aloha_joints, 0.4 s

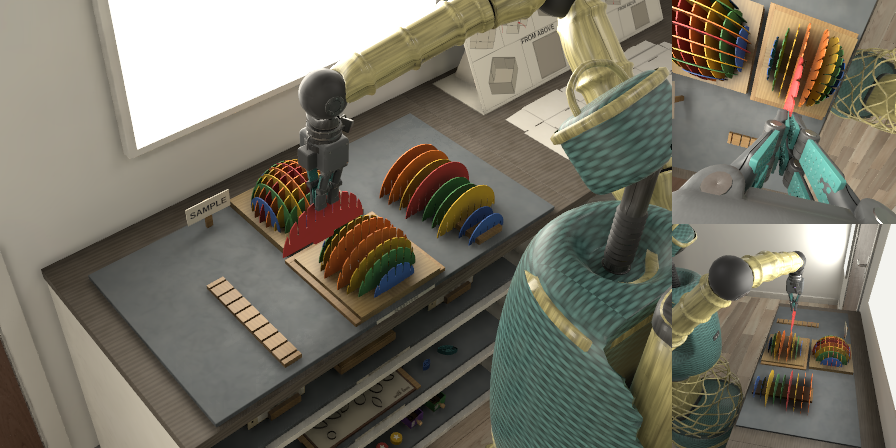R joints 132 10 73 103 129 75 -11, 561 182 1005, 1 0 -100, -100 -5 -1, 2. Torso joints 451. Base. Camera -450 907 2063, 59 -44 -67, -60 -80 0
[2.308, 0.175, 1.266, 1.806, 2.259, 1.304, -0.200, 0.01, 0.451, 0.000, 0.000, 0.000]

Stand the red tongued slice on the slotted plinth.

[2.294, 0.301, 1.195, 2.001, 2.181, 1.220, -0.167, 0.00, 0.451, 0.000, 0.000, 0.000]
